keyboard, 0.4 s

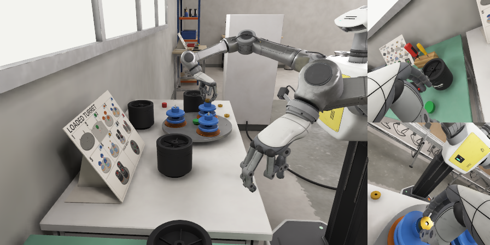R 127 415 1351, 0 100 1, 90 1 -43, 24, tips 15 31 134, 25 71 135, 7 70 135, -11 47 60. L 179 333 495, 0 100 0, 87 0 49, 71, tips 12 -8 134, 26 -94 135, 7 -94 136, -11 -44 71. Base. Camera 568, 0 38 93, 100 0 0

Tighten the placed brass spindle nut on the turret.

R> e46 x15 thumb -1 -1 0
